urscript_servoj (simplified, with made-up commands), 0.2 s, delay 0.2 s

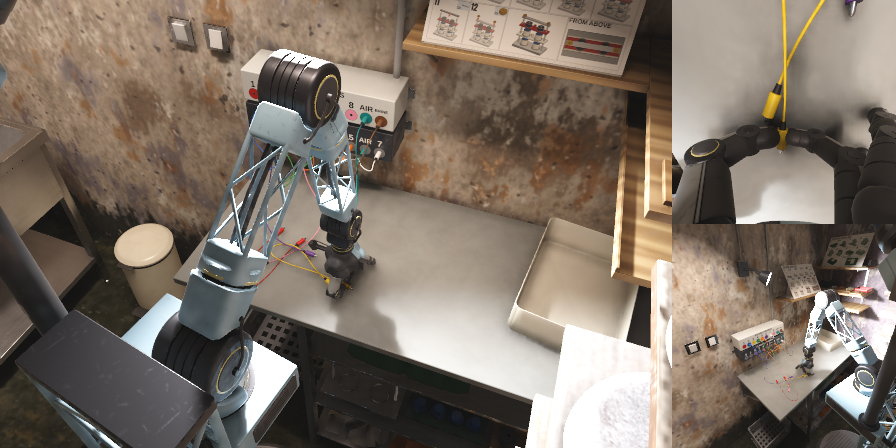R joints -1 41 0 127 0 8 -1, 569 10 3, 5 0 -100, 100 3 5, 5, tips 0 -17 156, 30 112 167, 0 11 159, -30 113 167. Torso joints 595. Base. Camera -249 -486 1239, 59 37 -72, 52 -85 -2
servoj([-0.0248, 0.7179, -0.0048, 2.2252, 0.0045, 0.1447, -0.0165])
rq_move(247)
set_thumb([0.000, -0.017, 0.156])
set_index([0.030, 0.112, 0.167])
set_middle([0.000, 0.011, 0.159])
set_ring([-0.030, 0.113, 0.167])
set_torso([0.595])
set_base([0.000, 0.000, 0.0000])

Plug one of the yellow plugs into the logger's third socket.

servoj([-0.0166, 0.7107, -0.0034, 2.2227, 0.0015, 0.1668, -0.0213])
rq_move(255)
set_thumb([0.000, -0.001, 0.148])
set_index([0.030, 0.104, 0.172])
set_middle([0.000, -0.016, 0.140])
set_ring([-0.030, 0.104, 0.172])
set_base([0.000, 0.000, -0.0003])
